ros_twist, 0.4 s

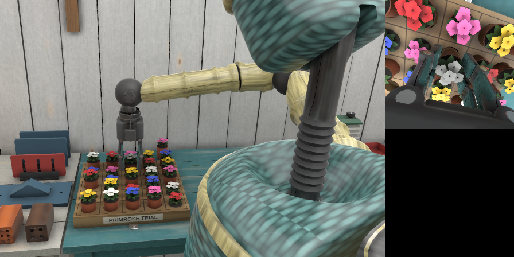R 758 -104 932, 0 0 -100, -44 -90 0, 38. Base. Camera -198 382 1475, 74 -56 -37, -59 -81 5

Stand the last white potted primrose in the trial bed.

twist: {linear: {x: 0.000, y: 0.001, z: -0.040}, angular: {x: 0.00, y: 0.00, z: 0.00}}
gripper: {position: 0.035}
cmd_vel: {linear: {x: 0.000, y: 0.000}, angular: {z: 0.000}}
